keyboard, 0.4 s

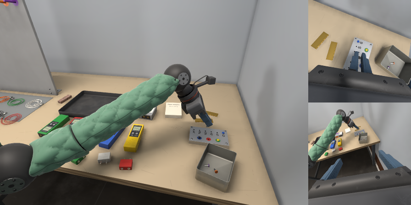R 20 204 -14, 26 49 83, 95 3 -31, 110. L 184 400 508, 57 82 -5, -9 1 -100, 9. Camera 479, -2 52 85, 100 3 0

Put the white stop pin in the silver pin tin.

L> a16 r15 s76 e4 x2
